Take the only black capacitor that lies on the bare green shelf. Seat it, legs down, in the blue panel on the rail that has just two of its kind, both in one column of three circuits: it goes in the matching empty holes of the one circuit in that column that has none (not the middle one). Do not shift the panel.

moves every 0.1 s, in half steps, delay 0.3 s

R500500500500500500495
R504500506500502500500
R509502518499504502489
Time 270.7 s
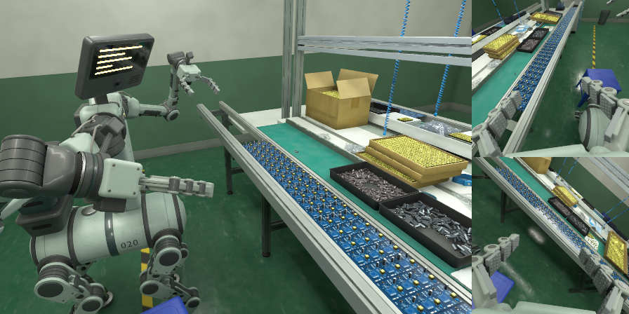C524 R471560361570548553570470435116e364576361 L465553533553552433427489433116e406590616

R522502534501508503500
R532504550502514505485
R542506566502518505500
R552506577502520505494
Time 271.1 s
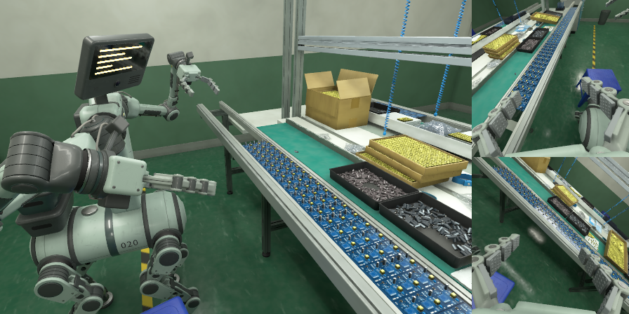C524 R473560364571549551568471433113e364576361 L465553533553552433427489433116e406590616

R559506582503522508500e511464490
R561508582504522506493
R564508581503522504500
R565508579503522504494
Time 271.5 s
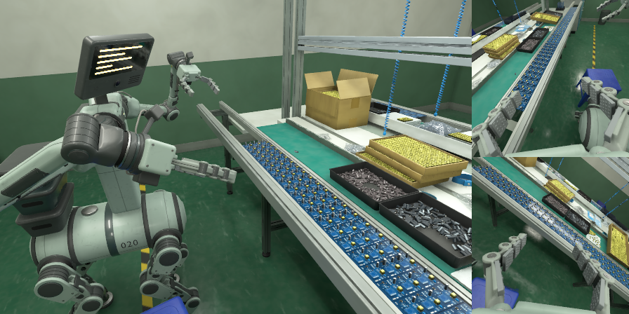C524 R483562379575552541559475424094e362572361 L465553533553552434427489433116e406590616

R565508579505522504500e567438480
R566510581505524504494e585446478
R566510581503524504500e603460477
R566510581504522502494e627484482
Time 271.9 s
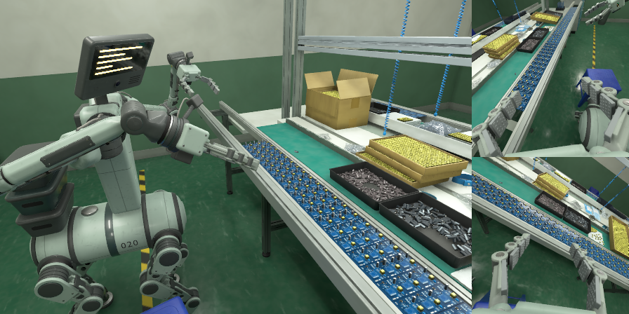C524 R497564397579555529546479414084e370559358 L465553533553552434427489433116e406590616

R564510581504522502500
R564510581504524500494
R561510582504524500500
R560512583504524500494
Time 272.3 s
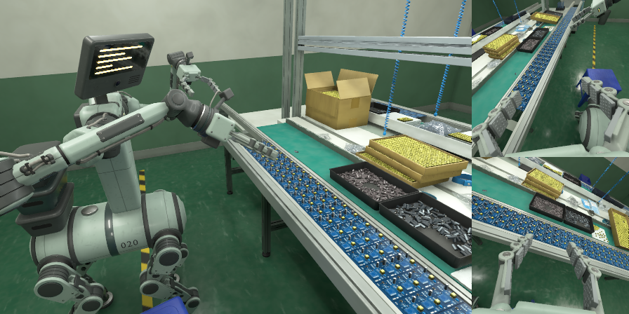C524 R511566415581557516531482407073e393551353 L465553533553552434427489433116e406590616

R558512584503524499500
R552514586503524499494
R549514589503524499500
R546514590503524499494e618530610
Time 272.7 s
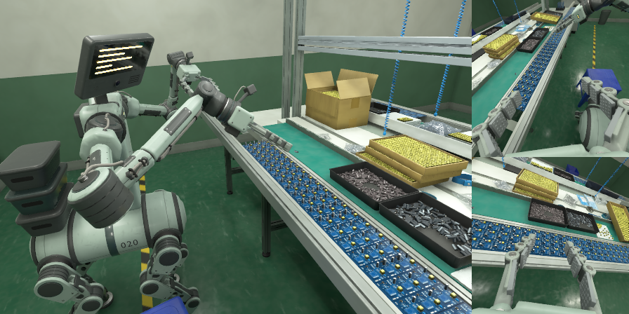C524 R525569434582557503514486402062e433561359 L465553533553552434427489433116e406590616

R540516594504522497500e596504606
R535516596502522496494e580480603
R530516596502522496500e568460605
R523516597504522497494e556450601
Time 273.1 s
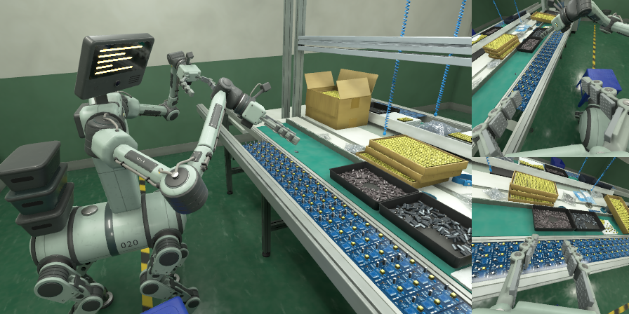C524 R535572454581557489495488401051e464572382 L465553533553552434427489433116e406590616

R517520596504522497500e547446603 Le500502500
R512520598504522495500e537444610
R505522599503522495500e527446616
R500522599503522495500e517446620
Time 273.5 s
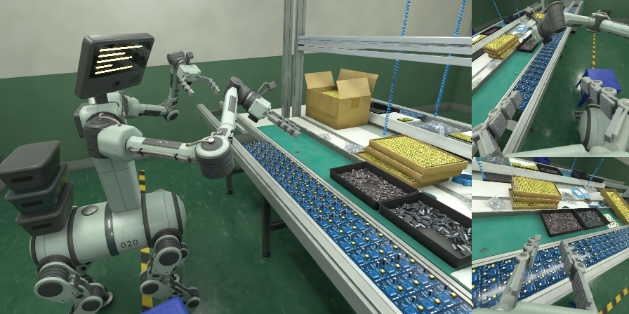C524 R541575475579556476477491403040e480565406 L465553533553552434427489433116e406590616

R494524599504520495500e506452620
R488524596504520495500e495452625
R482528595503520495500e483458627
R478530594503520495500e473472629
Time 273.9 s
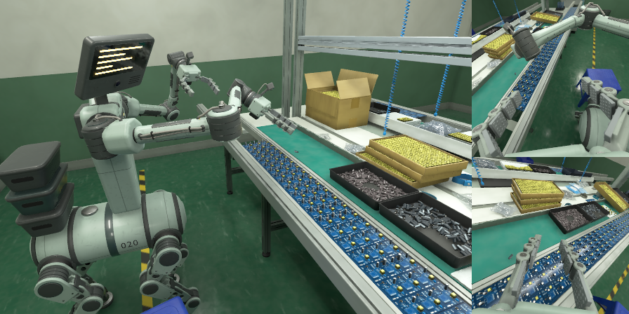C524 R542580498576553462459494409040e486553433 L465553533553552434427489433116e406590616

R480536586503518495500e466486621
R484540576503514495500e462496610
R492540560504508497500e467506584
R498536543503504499500e476514557
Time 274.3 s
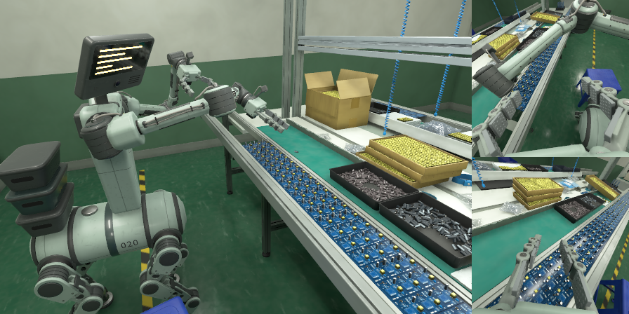C524 R538586519571550451444497417040e482545462 L465553533553552434427489433116e406590616

R502532525502502501500
R505524513
R505514504
hold
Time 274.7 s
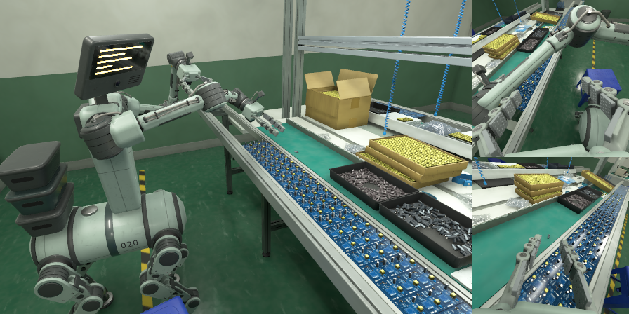C524 R536594531569548446438500421040e474546482 L465553533553552434427489433116e406590616

hold
hold
hold
R511508492500500500474
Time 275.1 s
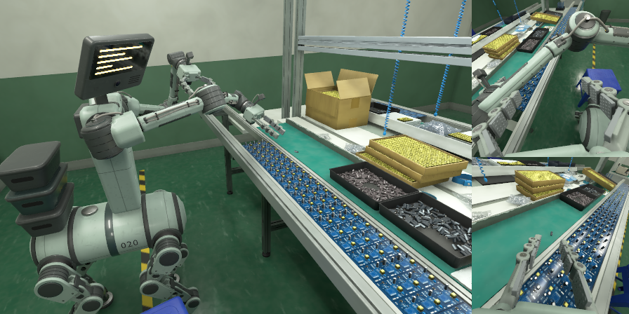C524 R536597532569549446438500421040e473548484 L465553533553552433427489433116e406590616

R522516481500502500500
R532526469
R539532463500504500500
R542534462
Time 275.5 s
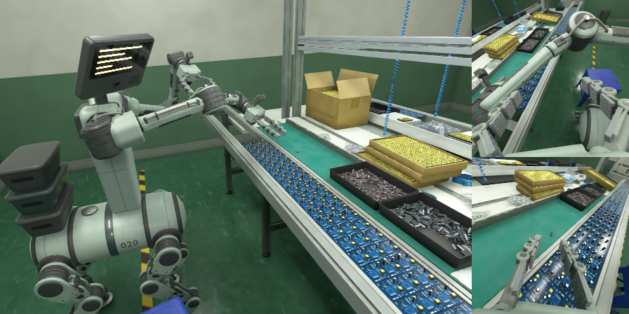C524 R538598531569549446438500421040e474549484 L465553533553552433427489433116e406590616

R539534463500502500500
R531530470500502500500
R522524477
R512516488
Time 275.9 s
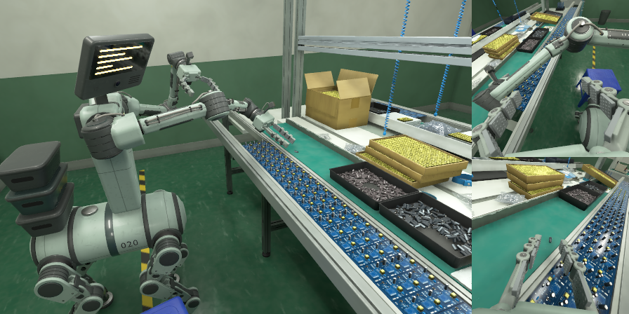C524 R547605523567549444436500423040e476553480 L465553533553552433427489433116e406590616

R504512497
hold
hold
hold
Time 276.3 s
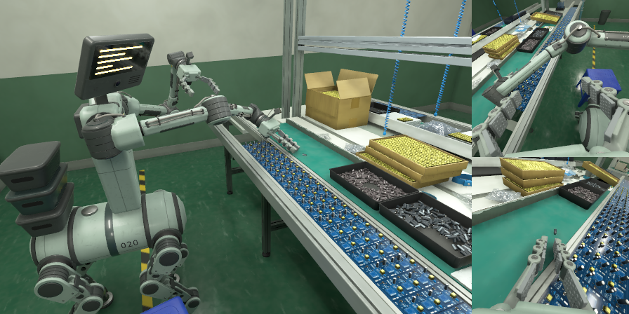C524 R551609519567549444436500423014e478556478 L465553533553552433427489433116e406590616

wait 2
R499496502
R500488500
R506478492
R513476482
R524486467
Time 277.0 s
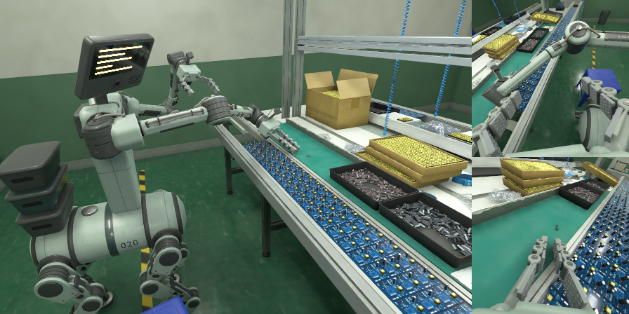C524 R551609519567548444436500423014e478556478 L465553533553552433427489433116e406591616

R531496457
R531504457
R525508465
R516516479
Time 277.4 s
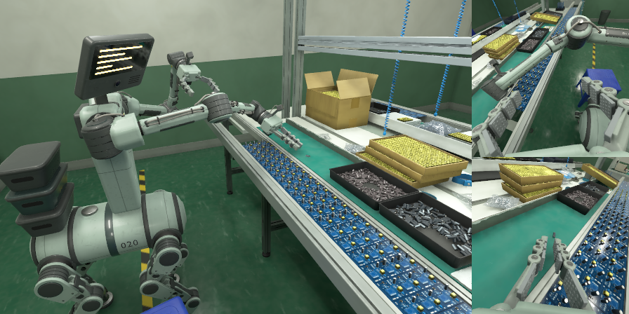C524 R554605515567549444436500423014e479553474 L465553533553552433427489433116e406590616

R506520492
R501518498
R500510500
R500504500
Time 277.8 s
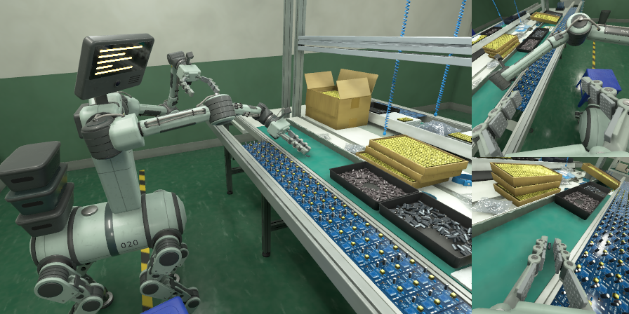C524 R560607507567549444436500423014e481554469 L465553533553552433427489433116e406590616

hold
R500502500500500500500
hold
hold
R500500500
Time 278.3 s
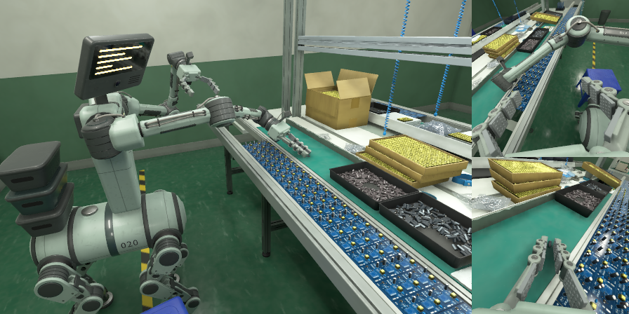C524 R560609507567548444436500423014e482555469 L465553533553552433427489433116e406590616

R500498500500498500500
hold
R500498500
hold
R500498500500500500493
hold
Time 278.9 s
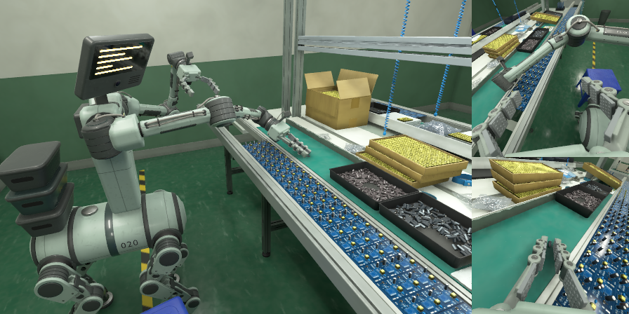C524 R560609507568548444436500423014e482555468 L465553533553552433427489433116e406591616

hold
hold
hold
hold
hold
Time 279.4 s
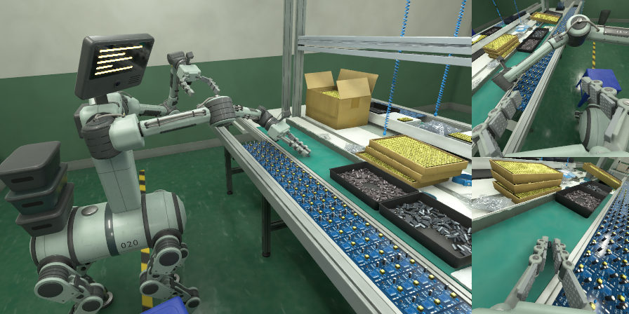C524 R560609507568548444436500423007e482555468 L465553533553552433427489433116e406590616

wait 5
R500500500500500500503
hold
R500500500500500500506
hold
hold
hold
R500500500500500500504
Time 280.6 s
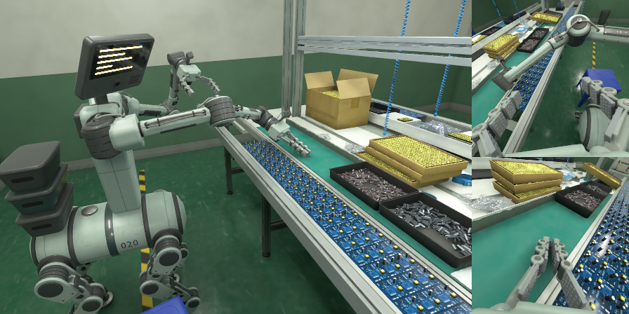C524 R560609507568548444436500423010e482555468 L465553533553552433427489433116e406590616

hold
hold
hold
hold
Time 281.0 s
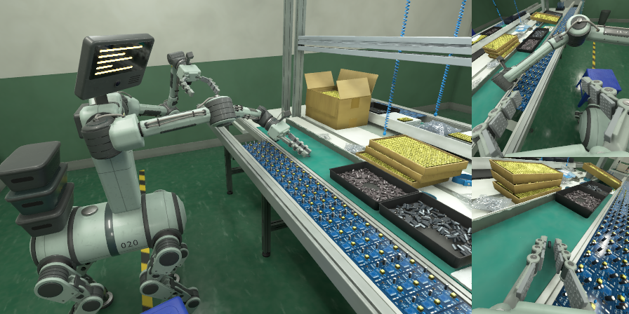C524 R560609507568548444436500423017e482555468 L465553533553552433427489433116e406590616

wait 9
R500500500500498500497
R500498500500494500500
R499498497500488500500
R499502497500482500500
R499506497500486500500
R500506500
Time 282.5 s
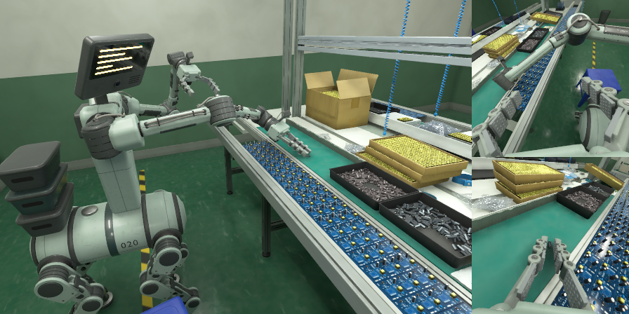C524 R560609507570548447439500421014e482554467 L465553533553552433427489433116e406590616

hold
hold
hold
hold
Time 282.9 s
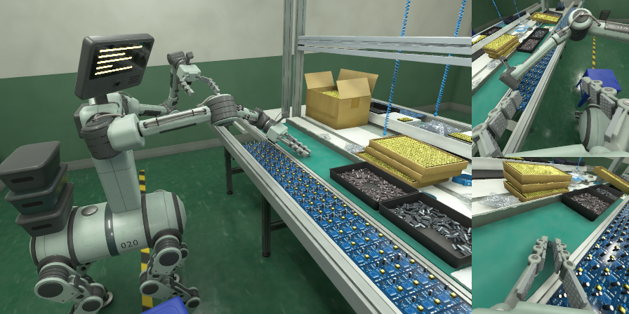C524 R559609506574548452446500416014e483552462 L465553533553552433427489433116e406591616

hold
R500500500
R500498500500502500500
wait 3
R502498501500500500494
hold
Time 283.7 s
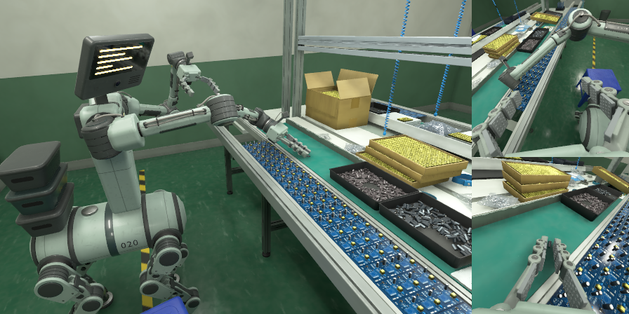C524 R559609507573548451445500417014e483552462 L465553533553552433427489433116e406590616

R500500500
hold
hold
R500500500500500500497
hold
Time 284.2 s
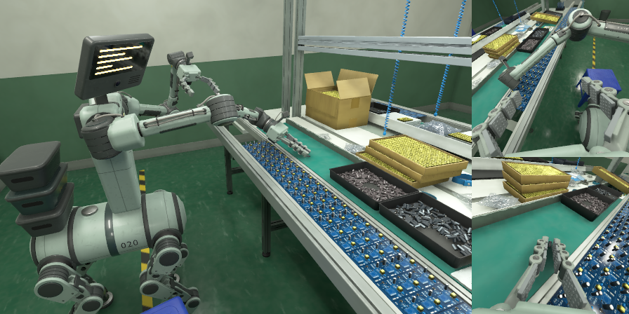C524 R559609507573548452445500417007e483552462 L465553533553552433427489433116e406590616

hold
hold
hold
hold
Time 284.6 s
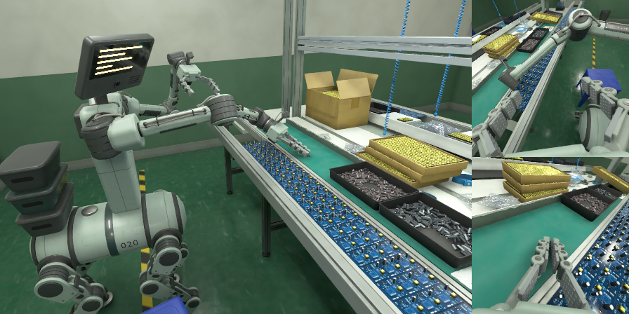C524 R560609507573548452445500417006e483552462 L465553533553552433427489433116e406590616

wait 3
R500494500
R499486497
R499474488503502499500
R499464478507502499500
R500454458515506496500
R500450443523510493500
R500454425534514489500e500462401
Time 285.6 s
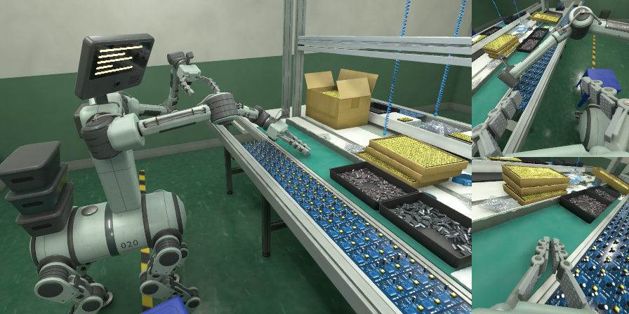C524 R559606506573548451444501417006e483550461 L465553533553552433427489433116e406590616

R499462411543518489500
R498472404549522490500
R498478400549524490500
R498484400549526490500
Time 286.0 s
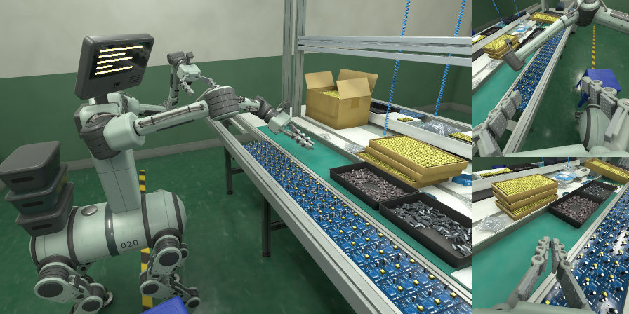C524 R559596493573552456440519423006e484542444 L465553533553552433427489433116e406591616

R499486398551528491500
R500490401549528494500e459512393
R498492400548528496500e452514398
R498494400548530496500e449520406
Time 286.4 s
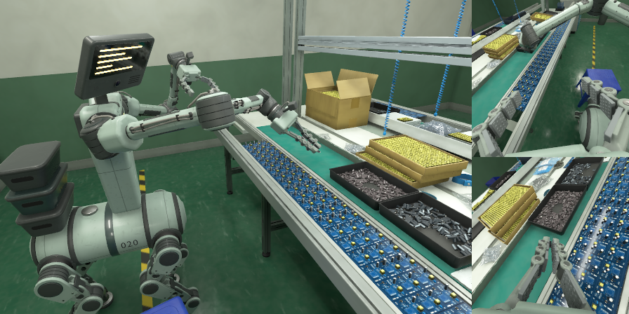C524 R559590471570562465431549447006e481541416 L465553533553552433427489433116e406591616

R499496398546530497500
R499498398545532499500
R496500399547532500500
R496502399546534501500
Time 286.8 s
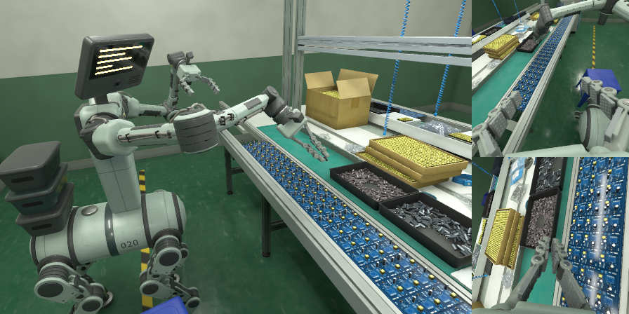C524 R559588449567571476426566486006e471545393 L465553533553552433427489433116e406591616

R498502400545534503500
R498504400544534505500e451512458
R496508399543536507500
R498508400543536507500
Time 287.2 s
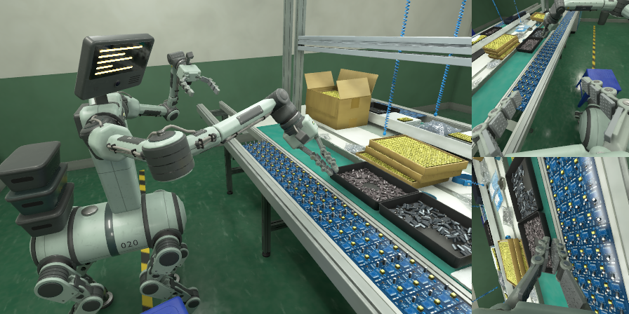C524 R558588426562577487428563528006e459552377 L465553533553552433427489433116e406591616

R498512400540536508500
R498514400540538510500
R495520401539538511500
R496526403536536512500
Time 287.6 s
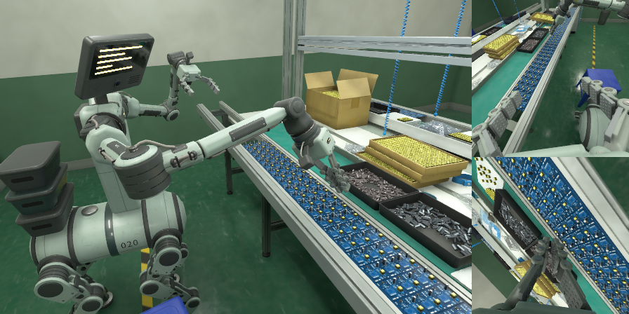C524 R558589404556583499438543565006e449555368 L465553533553552433427489433116e406591616

R498530404533534513500
R499536416527528513500
R498542428518520508500
R498542444509512504500
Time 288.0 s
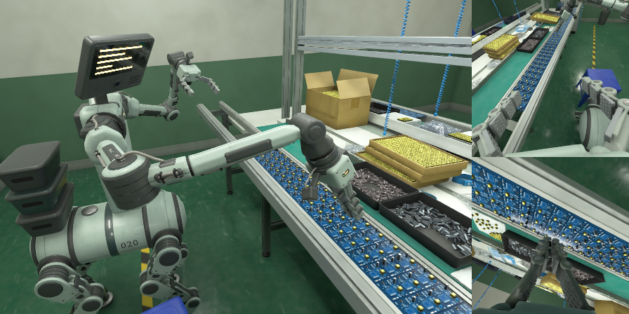C524 R558594381549586510458514590006e445557365 L465553533553552433427489433116e406591616

R499536460504506502500
R499526478502504501500
R501518489
hold
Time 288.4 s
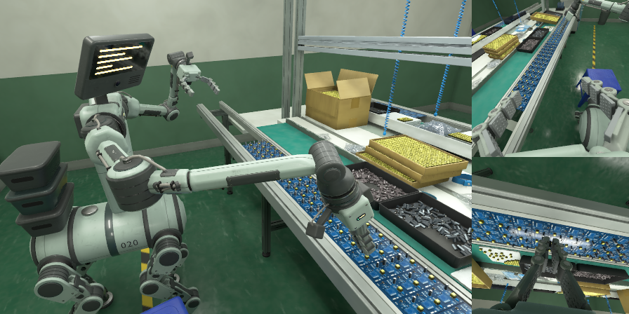C524 R557603365545588516472496596006e446559366 L465553533553552433427489433116e406590616

R500502500
R500500500498500499500
R500500500
hold
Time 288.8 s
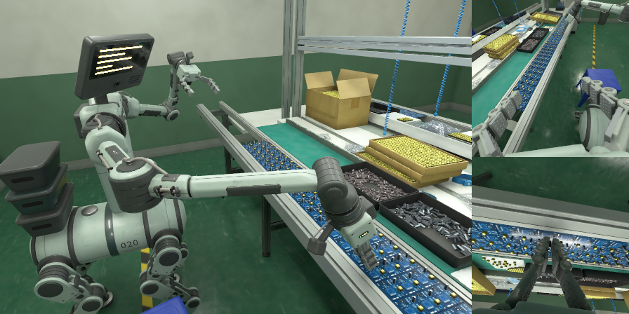C524 R558607362545588516474495596006e446560366 L465553533553552433427489433116e406590616

hold
hold
R497500501
R496502500
